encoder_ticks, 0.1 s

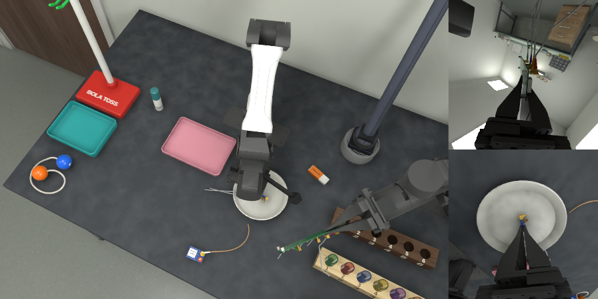R joints 18 -11 137 53 93 109, 260 -201 23, 3 -4 -100, 100 -1 3, 3. L joints 50 -13 118 -2 99 11, 357 -25 264, 74 -64 -21, 62 77 -16, 4. Camera 625 -123 1048, -39 -20 -90, -44 90 -1
2253,1919,3608,2653,3106,3284,3,2616,1896,3388,2025,3172,2177,4

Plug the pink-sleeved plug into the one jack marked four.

2256,1916,3602,2666,3106,3285,0,2616,1896,3388,2025,3172,2177,0
